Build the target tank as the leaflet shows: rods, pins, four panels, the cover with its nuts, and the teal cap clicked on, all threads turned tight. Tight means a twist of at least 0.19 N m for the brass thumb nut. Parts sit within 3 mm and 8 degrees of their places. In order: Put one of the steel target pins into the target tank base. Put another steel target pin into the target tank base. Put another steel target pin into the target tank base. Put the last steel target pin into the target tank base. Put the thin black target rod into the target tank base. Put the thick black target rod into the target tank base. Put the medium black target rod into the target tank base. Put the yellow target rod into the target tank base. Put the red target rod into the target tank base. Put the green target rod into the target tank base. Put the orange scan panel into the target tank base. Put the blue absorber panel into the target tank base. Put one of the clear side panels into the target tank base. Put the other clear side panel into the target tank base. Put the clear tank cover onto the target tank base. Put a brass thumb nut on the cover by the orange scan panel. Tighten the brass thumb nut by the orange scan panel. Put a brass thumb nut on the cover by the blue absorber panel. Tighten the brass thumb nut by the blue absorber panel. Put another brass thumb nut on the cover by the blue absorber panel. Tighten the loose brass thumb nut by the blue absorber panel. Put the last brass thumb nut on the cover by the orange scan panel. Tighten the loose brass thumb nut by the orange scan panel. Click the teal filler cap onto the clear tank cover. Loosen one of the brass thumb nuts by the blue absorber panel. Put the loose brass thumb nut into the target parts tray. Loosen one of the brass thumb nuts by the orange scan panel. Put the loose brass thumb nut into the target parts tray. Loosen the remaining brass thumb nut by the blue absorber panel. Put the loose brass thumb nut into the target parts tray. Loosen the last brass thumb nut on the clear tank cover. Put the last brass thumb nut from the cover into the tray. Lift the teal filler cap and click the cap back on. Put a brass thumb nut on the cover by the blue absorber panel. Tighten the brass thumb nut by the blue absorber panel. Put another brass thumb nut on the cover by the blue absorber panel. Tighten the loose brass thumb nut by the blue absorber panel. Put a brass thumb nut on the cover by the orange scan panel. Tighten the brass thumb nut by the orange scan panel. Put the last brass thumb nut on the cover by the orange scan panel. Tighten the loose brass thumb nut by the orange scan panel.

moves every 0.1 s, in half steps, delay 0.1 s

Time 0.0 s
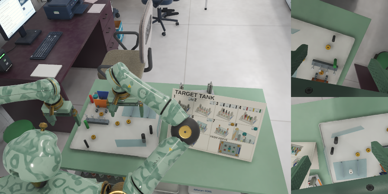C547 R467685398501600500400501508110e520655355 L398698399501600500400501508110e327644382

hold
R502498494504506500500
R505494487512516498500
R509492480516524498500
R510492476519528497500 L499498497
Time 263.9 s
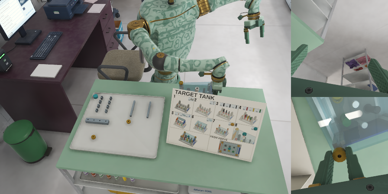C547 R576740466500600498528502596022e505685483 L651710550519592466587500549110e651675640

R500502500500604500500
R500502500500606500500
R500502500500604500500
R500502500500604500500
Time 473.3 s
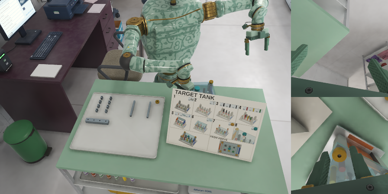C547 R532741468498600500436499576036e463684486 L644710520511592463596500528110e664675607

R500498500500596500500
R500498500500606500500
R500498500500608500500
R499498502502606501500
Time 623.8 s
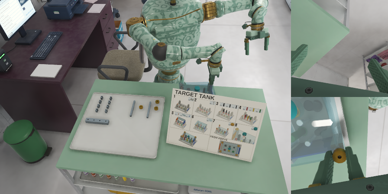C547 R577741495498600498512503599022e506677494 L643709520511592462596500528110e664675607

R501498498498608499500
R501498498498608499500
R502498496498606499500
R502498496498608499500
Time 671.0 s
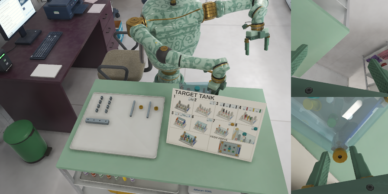C547 R576741466499600500557501582036e511685497 L643710520510592463596500528110e664675607

R498500499500390500500
R500500500500390500500
R499498502498390499500
R499498502498390499500
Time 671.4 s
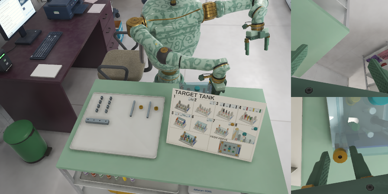C547 R576741466499600500477499597036e512688498 L644710520510592463596500528110e664675607

R499500502500390500500
R500500500500388500500
R500500500498390499500e502502501
R499498502498388499500
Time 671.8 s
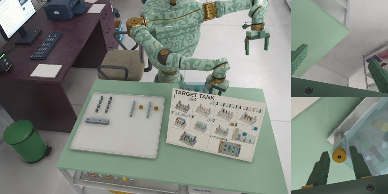C547 R576741466498600500413498549036e512690498 L644710520510592463596500528110e664675607

R499498502498388499500
R500500500500390500500
R498500499500392500500
R500500500500392500500
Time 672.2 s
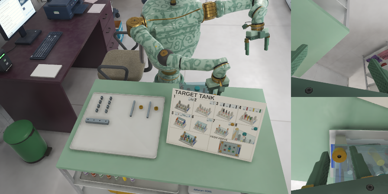C547 R576741466498600500405498468036e513691499 L644710520510592463596500528110e664675607

R500498500498398499500
R499498502498410499500
R499500502500426500500
R500500500500444500500
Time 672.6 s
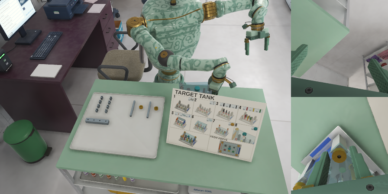C547 R576741466498600499453498412036e513693499 L644710520510592463596500528110e664675607

R500498500500462500500
R499498502500480500500
hold
hold
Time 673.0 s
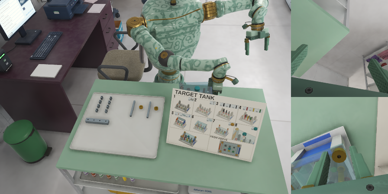C547 R576741466498600499482499402036e513694500 L644710520510592463596500528110e664675607

R500498500500500500464
hold
hold
R498500499
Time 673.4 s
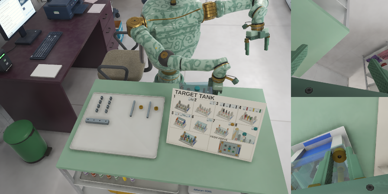C547 R576741466498600499483499402023e513694500 L644710520510592463596500528110e664675607

R498500499500508500500
R498500499500546500500
R498500499500584500500e495490496
R498500499500604500500
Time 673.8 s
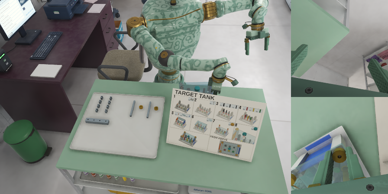C547 R576741466498600500461499408023e513694500 L644710520510592462596500528110e664675607

R498500499500608500500
R498500499500608500500
R498500499499606502500
R498500499499608502500
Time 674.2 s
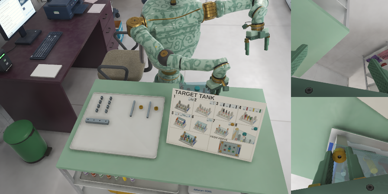C547 R576741466498600500407498464023e513692499 L644710520510592463596500528110e664675607

R499500502500610500500
R499500502500608500500
R499500502500606500500e495486496
R499500502500608500500
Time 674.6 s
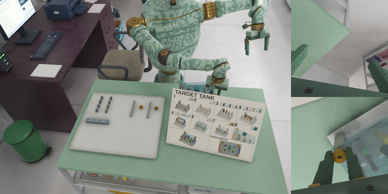C547 R576741466498600500410498543022e512691499 L644710520510592463596500528110e664675607

R499500502500608500500
R500500500500606500500
R500500500500606500500
R500500500500608500500
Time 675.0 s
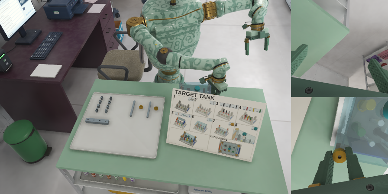C547 R576741466498600500468500595022e512688498 L643710520510592463596500528110e664675607

R500500500500608500500
R500500500500608500500
R500500500500608500500e497484497
R501500498500608500500
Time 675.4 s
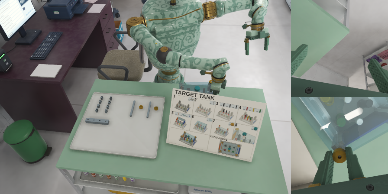C547 R576741466498600499546501589022e511686497 L643710520510592462596500528110e664675607

R501500498500608500500
R501500498500606500500
R499500497500608500500
R499500497500608500500
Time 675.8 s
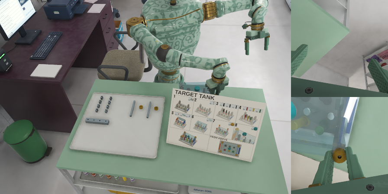C547 R576741466498600500596502529022e511684497 L643709520510592462596500528110e664675607

R499500497498608499500
R499500497498598499500e498482499
R499500497500588500500
R499500497500574500500
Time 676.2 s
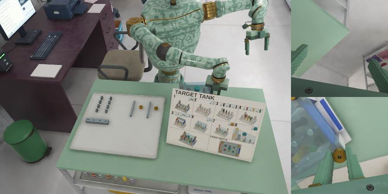C547 R576741466499600499589501455022e511681497 L644709520510592462596500528110e664675607

R498500499500558500500
R498500499499532502500
R498500499499510502500
hold
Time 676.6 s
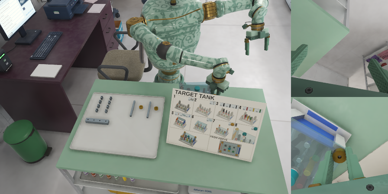C547 R576741466498600499568501427022e512679497 L644710520510592463596500528110e664675607

R496500498500500500500
hold
hold
R498500499500500500513
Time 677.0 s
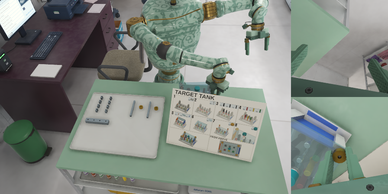C547 R576741466498600499568501427022e511679497 L644710520510592462596500528110e664675607

hold
hold
R498498499
R499498502500492500500
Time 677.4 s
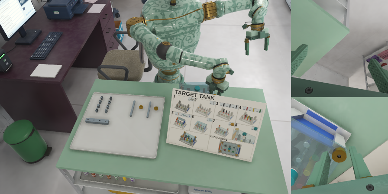C547 R576741466498600499568501426035e511679497 L643710520510592463596500528110e664675607

R499498502500454500500
R499500502500412500500
R500500500500392500500
R500500500500388500500
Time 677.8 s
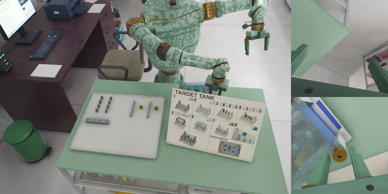C547 R576741466498600499593501463035e511681497 L644710520510592463596500528110e664675607

R499498502498390499500
R499498502498390499500e497506497
R500498500500388500500
R502500501500390500500
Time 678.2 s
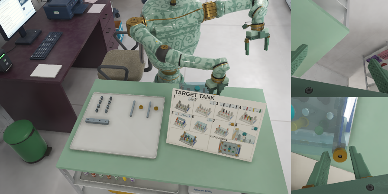C547 R576741466499600499590502543035e510683497 L643710520510592463596500528110e664675607

R499500502500388500500
R497500501500390500500
R500500500500390500500
R499500502500388500500
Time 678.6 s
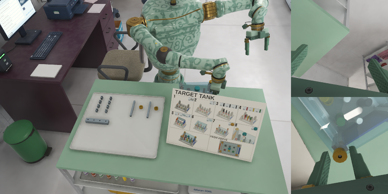C547 R576741466499600500529500596035e511686497 L644710520510592463596500528110e664675607

R499498502498388499500
R500498500498388499500e502504501
R500500500500390500500
R499498502499390502500
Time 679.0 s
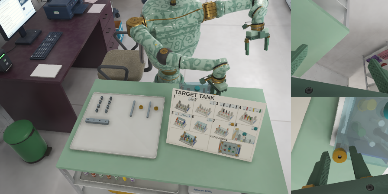C547 R576741466499600500448499586035e511688498 L643710520510592463596500528110e664675607

R499500502498388499500
R500500500498390499500
R498500499500388500500
R500498500500388500500
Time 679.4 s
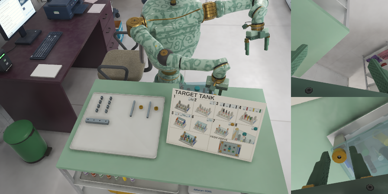C547 R576741466498600500402498519035e512691498 L643710520510592463596500528110e664675607

R499498502500390500500
R499500502498390499500e498504499
R500500500498392499500
R500498500500398500500
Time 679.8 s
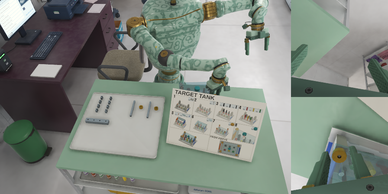C547 R576741466498600499419498441035e513692499 L644710520510592462596500528110e664675607

R499500502500410500500
R499500502500424500500
R498498499500444500500
R500498500500462500500
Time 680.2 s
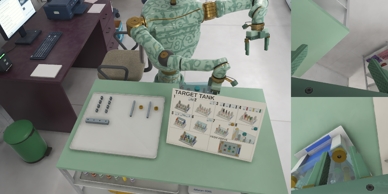C547 R576741466498600499470498405035e513693500 L644710520510592463596500528110e664675607

R499500502500480500500
R499500502
hold
R500498500500500500465
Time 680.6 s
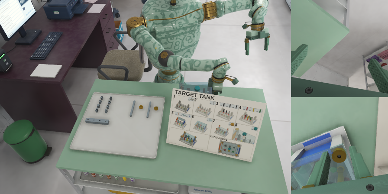C547 R576741466498600499483499402035e513694500 L644710520510592463596500528110e664675607

hold
hold
hold
R500498500500508500500
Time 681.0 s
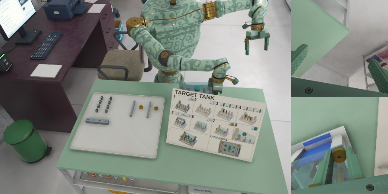C547 R576741466498600499483499401023e513694500 L644710520510592463596500528110e664675607

R500498500500546500500
R500498500498586499500
R498498499498604499500
R498498499500606500500
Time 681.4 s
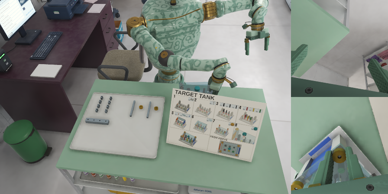C547 R576741466498600499443498418022e513693500 L644710520510592463596500528110e664675607

R498498499500606500500e495488496
R498498499500608500500
R498498499500608500500
R498498499500608500500
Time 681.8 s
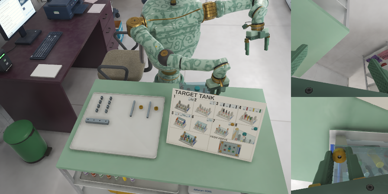C547 R576741466498600500401498484022e513691499 L644710520510592463596500528110e664675607

R498498499500608500500
R498498499500606500500
R498498499500606500500
R498498499500608500500e495486496
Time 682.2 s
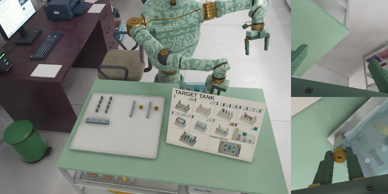C547 R576741466498600500420499559022e512690498 L644710520510592462596500528110e664675607

R498498499500608500500
R500498500500608500500
R500498500500608500500
R500498500500608500500
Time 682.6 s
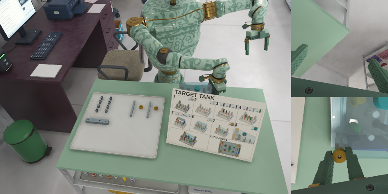C547 R576741466499600500488500599022e511688498 L643710520510592462596500528110e664675607

R498498499500608500500
R498498499500608500500
R498498499500608500500e499482497
R498498499500606500500
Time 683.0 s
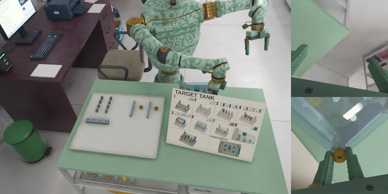C547 R576741466499600499563501577022e511686497 L644710520510592463596500528110e664675607

R498498499500606500500
R498498499500608500500
R498498499500610500500
R498498499500608500500
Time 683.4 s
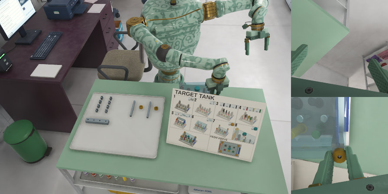C547 R576741466498600499600502508022e511683497 L644710520510592463596500528110e664675607

R498498499500598500500
R498498499500588500500
R498498499500574500500e502484501
R498498499500558500500
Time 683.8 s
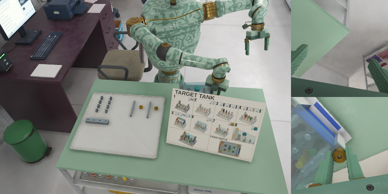C547 R576741466498600499581501442022e511681497 L644710520510592463596500528110e664675607

R498498499500532500500
hold
hold
R498498499500500500514
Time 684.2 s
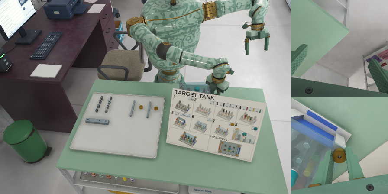C547 R576741466498600499568500427022e511679497 L644710520510592463596500528110e664675607

hold
hold
hold
R499500502500492500500
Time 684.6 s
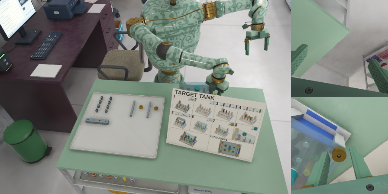C547 R576741466498600499568500426036e511679497 L644710520510592463596500528110e664675607

R499500502500456500500
R499500502500416500500
R500498500500396500500
R500500500500394500500
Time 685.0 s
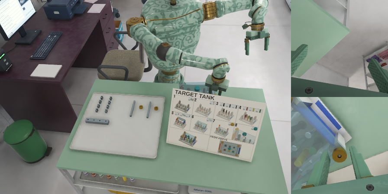C547 R576741466498600499592501461036e511681497 L644710520510592463596500528110e664675607

R499500502500396500500
R499500502500394500500
R500498500498394499500
R500498500498394499500e500504500
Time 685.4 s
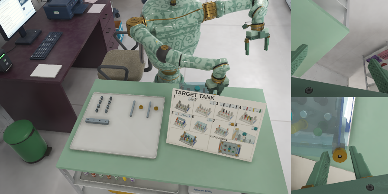C547 R576741466499600500593501538036e511684497 L644710520510592463596500528110e664675607

R499500502500394500500
R499498502500396500500
R499500502500396500500
R500500500500394500500
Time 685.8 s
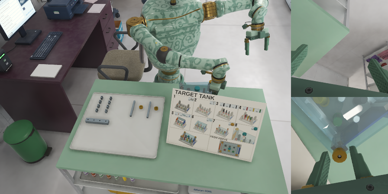C547 R576741466499600500538501592036e511686497 L644710520510592463596500528110e664675607

R500498500500394500500
R499498502498394499500
R499500502498394499500
R500500500498394499500
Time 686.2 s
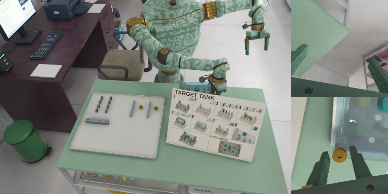C547 R576741466499600500461500592036e512689498 L644710520510592463596500528110e664675607

R499500502499394502500
R499498502499396502500e501502503
R500498500500394500500
R498498499500394500500
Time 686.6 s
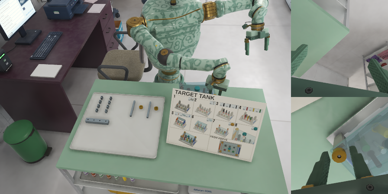C547 R576741466498600500407498537036e512690499 L644710520510592463596500528110e664675607

R499500502500398500500
R500500500498404499500
R500500500499414497500
R499498502500428500500
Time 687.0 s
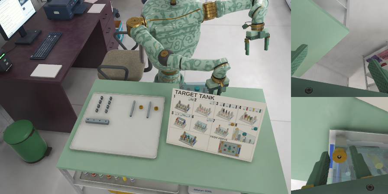C547 R576741466498600499407498464036e513692499 L644710520510592462596500528110e664675607

R498498499500446500500
R500500500500464500500
R499500502500480500500
hold
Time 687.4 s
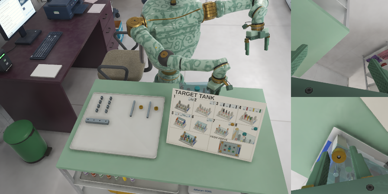C547 R576741466498600499426498433036e513693499 L644710520510592463596500528110e664675607

hold
R500500500500502500464
hold
hold
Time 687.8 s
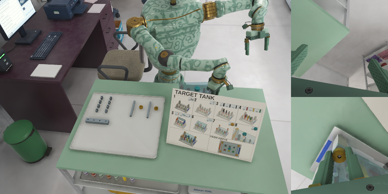C547 R576741466498600500427498432022e513693499 L644710520510592463596500528110e664675607

hold
R498498499500506500500
R498498499500544500500
R498498499500586500500e498488495
R498498499500606500500
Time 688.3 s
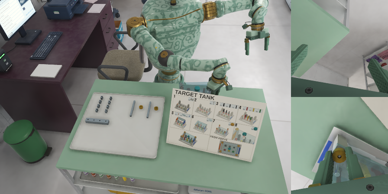C547 R576741466498600500418498443022e513693499 L644710520510592463596500528110e664675607

R498498499500608500500
R498498499500608500500
R498498499500608500500
R498498499500608500500
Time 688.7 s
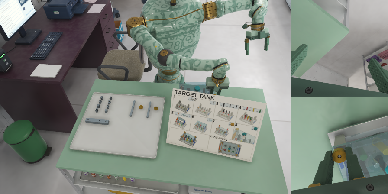C547 R576741466498600500402498518022e512691498 L644710520510592463596500528110e664675607

R498498499500608500500
R498498499500608500500
R498498499500608500500e500484496
R498498499500608500500
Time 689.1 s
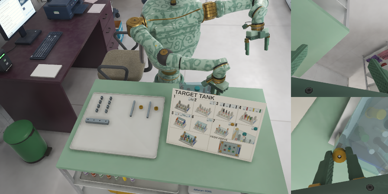C547 R576741466499600500445500583022e512690498 L644710520510592462596500528110e664675607

R498498499502610501500
R498498499502610501500
R498498499500608500500
R498498499500606500500
